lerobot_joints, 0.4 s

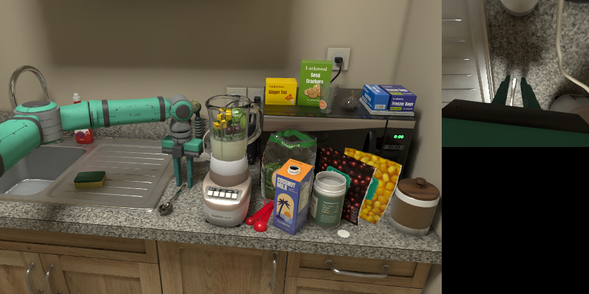R joints -16 87 92 79 -87 -87 -53, 703 -237 12, 0 0 -100, -17 -99 0, 30. Camera -259 -495 618, 90 12 -43, 13 -99 -1
{"j1.pos": -16.5, "j2.pos": 87.0, "j3.pos": 92.3, "j4.pos": 78.6, "j5.pos": -87.4, "j6.pos": -87.2, "j7.pos": -52.8, "grip.pos": 23}

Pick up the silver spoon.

{"j1.pos": -17.0, "j2.pos": 87.0, "j3.pos": 92.1, "j4.pos": 79.9, "j5.pos": -87.3, "j6.pos": -87.4, "j7.pos": -53.4, "grip.pos": 23}
